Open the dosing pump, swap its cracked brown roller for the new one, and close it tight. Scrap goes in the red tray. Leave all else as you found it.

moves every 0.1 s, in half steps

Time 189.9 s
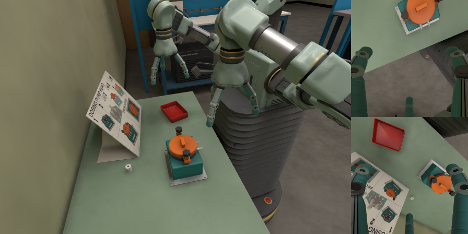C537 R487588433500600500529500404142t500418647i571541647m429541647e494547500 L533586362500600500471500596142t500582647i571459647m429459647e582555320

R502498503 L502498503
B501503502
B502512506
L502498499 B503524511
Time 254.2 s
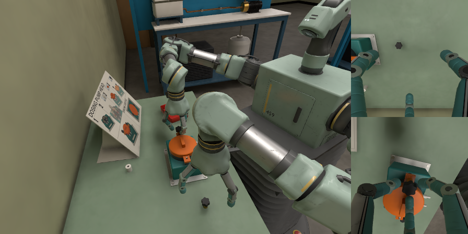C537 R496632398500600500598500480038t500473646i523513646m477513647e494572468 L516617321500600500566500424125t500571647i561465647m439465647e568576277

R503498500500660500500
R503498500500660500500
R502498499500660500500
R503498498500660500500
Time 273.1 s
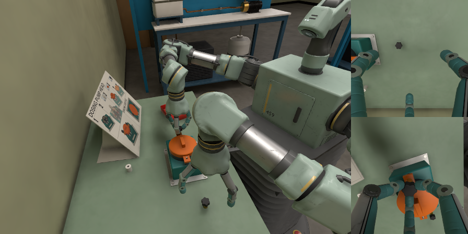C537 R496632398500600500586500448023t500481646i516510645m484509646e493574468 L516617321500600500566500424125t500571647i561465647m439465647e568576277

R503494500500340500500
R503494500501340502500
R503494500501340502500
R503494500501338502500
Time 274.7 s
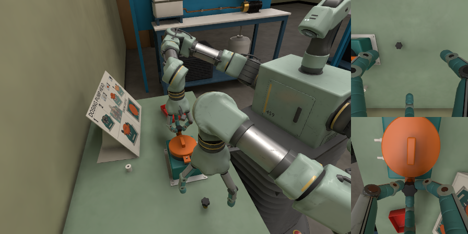C537 R496632398500600500402500519022t500481646i517509645m485510645e497563467 L516617321500600500566500424125t500571647i561465647m439465647e568576277

R502494499500388500500
R502492499
R503492500500472500500
R503494500
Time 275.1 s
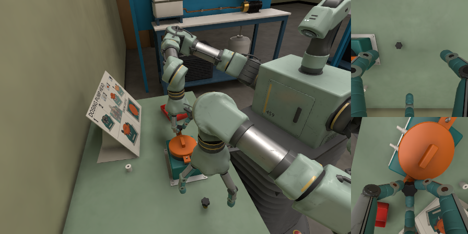C537 R496631398500600500402500482022t500481646i517509645m485510645e497561467 L516617321500600500566500424125t500571647i561465647m439465647e568576277

Ri487492493m511491494
hold
hold
hold
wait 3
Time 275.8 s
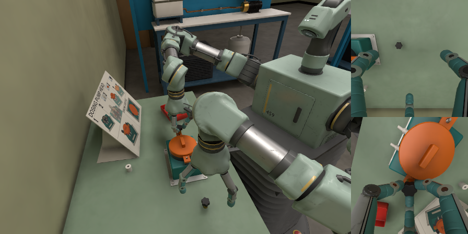C537 R496631398500600500402500481022t500480646i517509645m484509645e497561467 L516617321500600500566500424125t500571647i561465647m439465647e568576277

R503498500
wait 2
R504478505t500508496i490494495m508493495 L498500518
R504462512t500507497i492495496m506494497 L491504539
R503460545t500506497i494496497m505495497 L483510572
R504472584t500505498i495496498m504496498 L474516598e437522563
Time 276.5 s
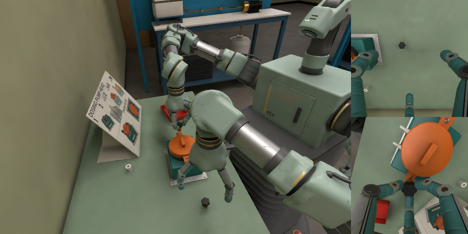C537 R496627400500600500402500481023t500480646i517509645m484509646e499560470 L514618325500600500566500424126t500571647i561465647m439465647e565577280

R504490615i496497498m504497498 L469518618e427524580
R504506632t500505498i497497498m503497498 L466520631
R506526631m503497499 L467522635
R506546624t500504499i497497499 L466522633
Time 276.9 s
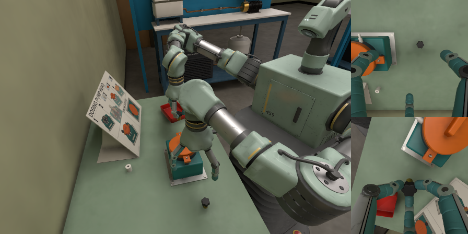C537 R496627419500600499402500481024t500480646i517509645m483509646e507565489 L509621345500600500566500425126t500571647i561465647m439465647e553580293

R506576597m502497499 L466524633
R506600570i497498499 L466522631
R504618539 L468522629
R504622519e497562512 L469520621
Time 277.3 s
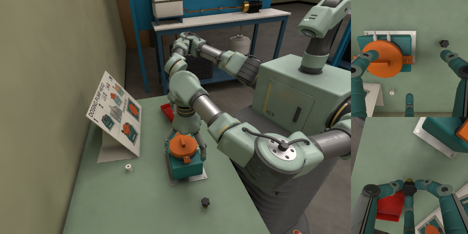C537 R496642432500600500402500481024t500479646i517510646m483509646e513578500 L503625366500600500566500425126t500571647i561465647m439465647e544582311

R505606506t500504498m503498499e489554498 L475516602
R504584502e488546494 L482512577
R504558499e491530494 L490506547
R504540499 L498502524
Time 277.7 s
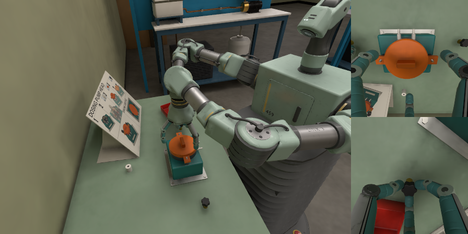C537 R496657433500600500402500481024t500480646i517510646m483510646e511585500 L499628380500600500566500425126t500571647i561465647m439465647e540583324

hold
R504510499
hold
hold
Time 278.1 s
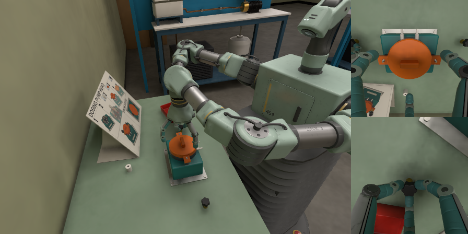C537 R497660433500600500402500481024t500480646i517510646m483510646e511586500 L499628381500600500566500424126t500571647i561465647m439465647e540583326

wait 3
R502496499
hold
L503496498
hold
hold
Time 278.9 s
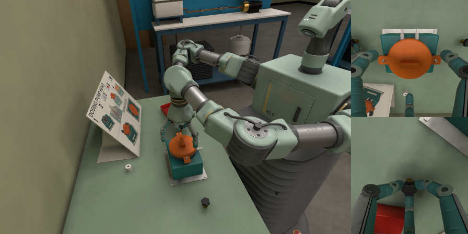C537 R496660433500600500402500481024t500480646i517510646m483510646e511586500 L499628381500600500566500424126t500571647i561465647m439465647e540583325

Rt500502499i499498499m501499499 L504512499
Rt500499500i499500500m501500500 L504528499
Rt500499500i501501500m499501500 L503546498
R503494500t500497500i503502500m497501500 L503552498
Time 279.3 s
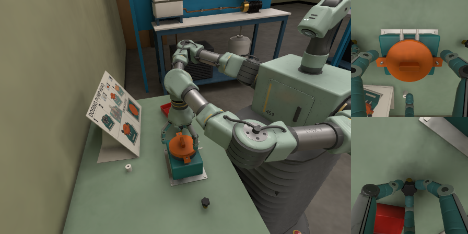C537 R496660433500600500402500481026t500478646i518510646m482510646e511586500 L499632381500600500566500424126t500571647i561465647m439465647e540586325

R503476500t500496500i504502500m496502500 L503550498
R503452500t500494500i506503500m493504500 L504542499
R499416506500506500500t500495500i505503500 L504528499
R496388515500512500500t500496500i504503500
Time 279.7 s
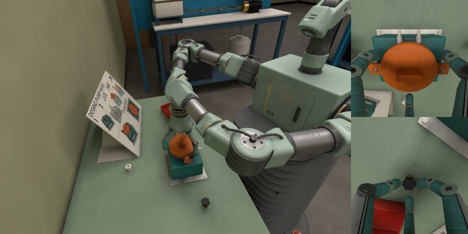C537 R496655434500600500402500482039t500472646i523513646m476513646e512585501 L499639381500600500566500424126t500571647i561465647m439465647e540591324

R490368524500520500500i502502501
R489360533502524499500m499501500
R487358537502526499500
R488362538502524499500i501500500
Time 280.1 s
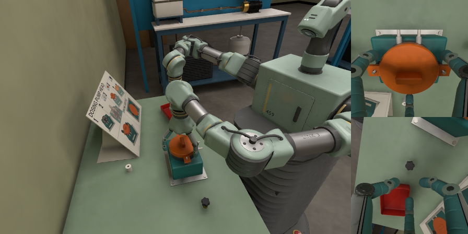C537 R494634438500600500400500493043t500470646i525515647m474515646e516581504 L499640381500600500566500424126t500571647i561465647m439465647e540592324

R489384533502520499500
R493410525502514499500e510472503
R496444515e506474498
R500470507e502482496
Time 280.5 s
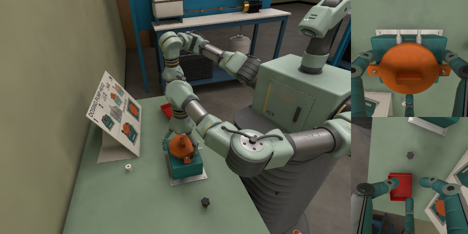C537 R492618443500600500400500502044t500470646i526515646m474515646e518577505 L499640381500600500566500424126t500571647i561465647m439465647e540592324

hold
hold
hold
hold
Rt500504500i496498500m504498500 Lt500490500i493504500m507504500
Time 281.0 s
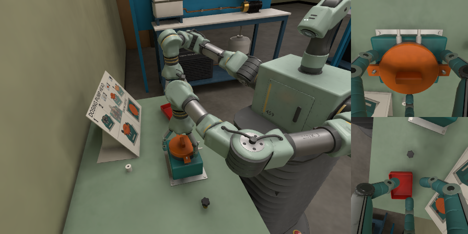C537 R492617443500600501400500503044t500470646i526515646m474515646e518575505 L499640381500600500566500424125t500571647i561465647m439465647e540592324

Lt500487500i490506500m510506500
Ri496498500m504498500 Lt500489500i490506500m510506500
Rt500499500i499500500m501500500 Lt500494500i491505500m509505500
Rt500503499i495497498m505497498 Lt500505500i497502500m503502500
Rt500502500i498499500m502499500 Lt500500501i491505501m509505501
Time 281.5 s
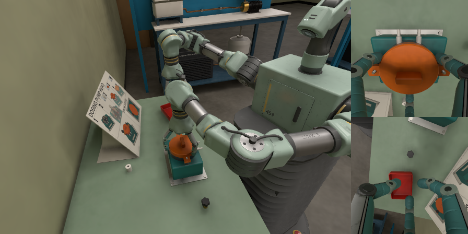C537 R492617443500600501400500503035t500474646i522513646m479513646e518575505 L499640381500600500566500424108t500561647i554469647m446469646e540592324

Rt500502500i497498499m503498499 Lt500494501i486508501m515508501
Rt500505498i493496497m507496497 Lt500492501i484508500m516508500
Rt500500501i499499500m500499500
Rt500503499i496497499m504497499
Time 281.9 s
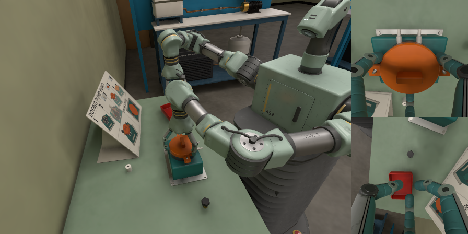C537 R492617443500600501400500503025t500477646i517510645m483509645e518575505 L499640381500600500566500424106t500562647i553470647m447471647e540592324

Rt500498501i502501502m498501502
Rt500499501i503502502m496502502
L503486498
Ri503502501m497502501 L503468498
R505496489 L506444488
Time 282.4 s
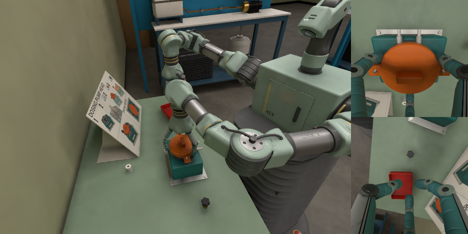C537 R492617443500600501400500503030t500476647i519511647m480511647e518575505 L499639381500600500566500424106t500561648i553470647m447471647e540591324

R506498474 L512422472
R507500448 L519424442
R511502420 L528446408e524472424
R514502396 L534470384e531490403
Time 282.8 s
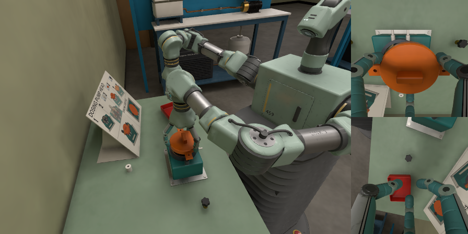C537 R493617437500600501400500503031t500476647i520512647m480512647e515572501 L501628374500600500566500425106t500562648i553471647m447471647e542584318

R515504381498500501500 L538486369499500498500e544502387
R517506374 L541492362i484506500m516506500
R518506371 L542494364
R518506371 L542494364
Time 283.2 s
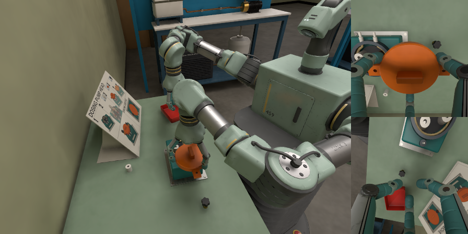C537 R494618418500600501400500503031t500476647i520512647m480512647e505565486 L506627353500600500566500425106t500562648i553471647m447471647e549584299

R518506371 L542494364
R519506373 L542496364
R517506377 L540496367
R516506392 L536496383
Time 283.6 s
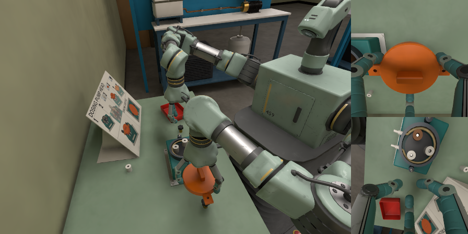C537 R496620398500600501400500503031t500476647i520512647m480512647e497562468 L512627331500600500566500424106t500562648i553471647m447471647e561584283

R512504415498500501500 L531496406
R511502443 L523496436
L514496465
hold
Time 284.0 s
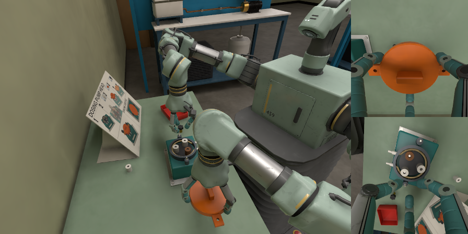C537 R498621386499600501400499503031t500476647i520512647m480512647e494561457 L516627319500600500566500425106t500562648i553471647m447471647e569583275

R502498496
hold
hold
hold
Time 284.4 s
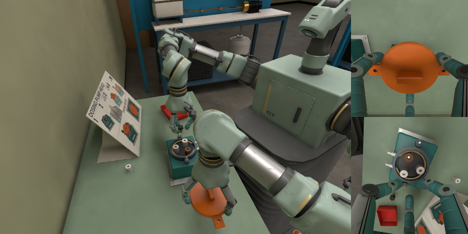C537 R498621386499600500400499503031t500476647i520512647m480512647e494561456 L516627318500600500566499424106t500562648i553471647m447471647e569583275

R509508489500496500500
R517522475500488500500
R528542457500478500500
R535556445500470500500
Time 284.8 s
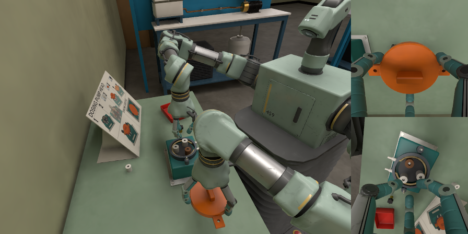C537 R500625382500600500400500496031t500476647i520512647m480512647e493562452 L516627318500600500566499425106t500562648i553471647m447471647e569583275

R531568451499468498500
R525570462499472498500
R516562478
R510548490
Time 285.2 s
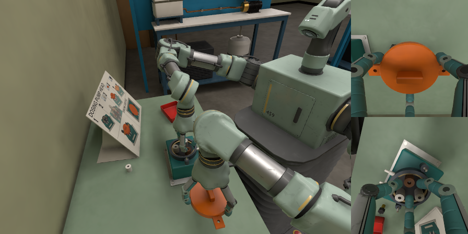C537 R504636376500600500402500482031t500476647i520512647m480512647e490568444 L516627318500600500566499424106t500562648i553471647m447471647e569583275

R505536496498496501500
R503528500 Li483505500
R503518500
hold
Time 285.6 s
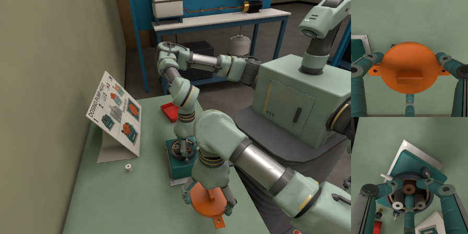C537 R504640375500600500402500481031t500476647i520512647m480512647e489571444 L516627318500600500566499424106t500562648i553470647m447471647e569583275

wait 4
R501500502
hold
hold
Rt500505500i495497500m504498500
hold
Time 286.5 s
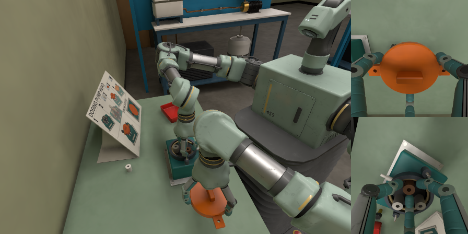C537 R504640375500600499402500481027t500479647i519511647m481511647e489571444 L516627318500600500566499425106t500562648i553470647m447471647e569583275

Rt500505500m505497500
Rt500505500i495497500m505497500
R503498500t500501499i499499499m501499499
Rt500504498i495497497m505497497
Rt500505497i494496496m507496496
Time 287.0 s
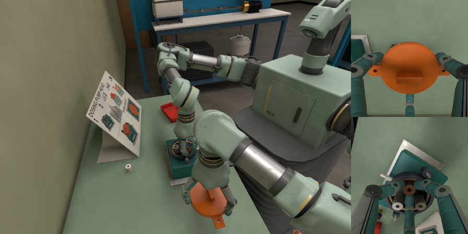C537 R504641375500600500402500481021t500481647i516509647m484509647e489571444 L516627318500600500566499425106t500562648i553470647m447471647e569583275

Rm506496497
Rt500503499i497498499m504498499
Rm504498498 Lm517505500
Re498510497
